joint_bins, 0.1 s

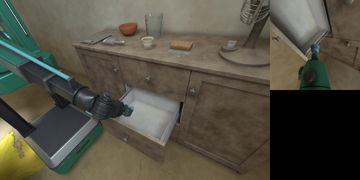R joints -4 76 114 105 47 -73 3, 739 183 312, 7 70 -71, 18 69 70, 40. Torso joints 463. Camera 1015 -122 773, -47 60 -64, 84 54 -11

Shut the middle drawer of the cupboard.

134 122 129 129 133 125 117 255 128
